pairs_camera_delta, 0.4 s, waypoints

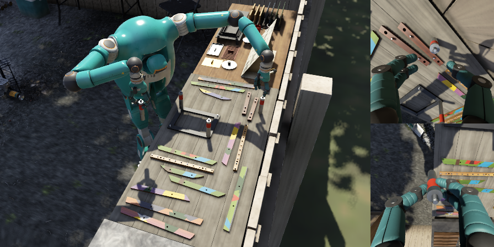R -223 -96 1707, 3 72 69, 97 15 -20, 13, tips 0 -15 144, 12 14 146, -12 16 146. L 445 -191 1991, 2 72 69, 37 64 -68, 54, tips 0 36 145, 12 -36 146, -12 -35 146. Base. Camera 2134, -2 -73 -69

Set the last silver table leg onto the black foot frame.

R: position x=+0 y=-1 z=+0 grip=-13 thumb thumb_x=+0 thumb_y=+27 thumb_z=-15 index index_x=+0 index_y=-23 index_z=-10 middle middle_x=+0 middle_y=-28 middle_z=-14 | L: position x=+27 y=+8 z=+4 rotation rx=-0.3 ry=-13.9 rz=-13.6 grip=+1 thumb thumb_x=+0 thumb_y=+0 thumb_z=+0 index index_x=+0 index_y=+0 index_z=+0 middle middle_x=+0 middle_y=+0 middle_z=+0 | base forward=+0 left=+0 turn_left=+0.0
